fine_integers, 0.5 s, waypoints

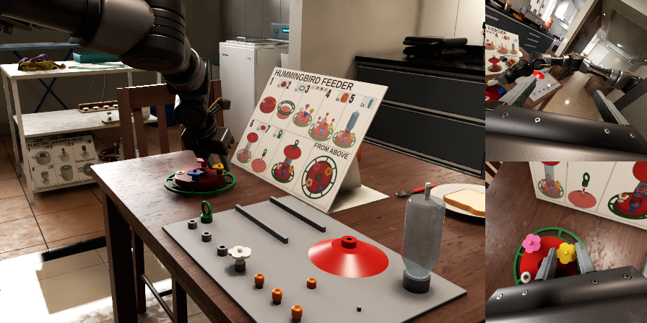R 753 -146 57, 55 15 -82, 27 -96 0, 35. L 444 97 411, 11 -99 -7, -92 -13 36, 110. Base. Camera -30 -921 422, 71 63 -31, 67 -75 0
75253,-14621,5661,-28964,-3939,-9030,3539,44354,9717,41080,14870,-9006,9900,11000,0,0,0

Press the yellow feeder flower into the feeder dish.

75155,-14574,5544,-29047,-3847,-8896,4639,44370,9684,41130,14870,-9007,9907,11000,-8,-1,-2
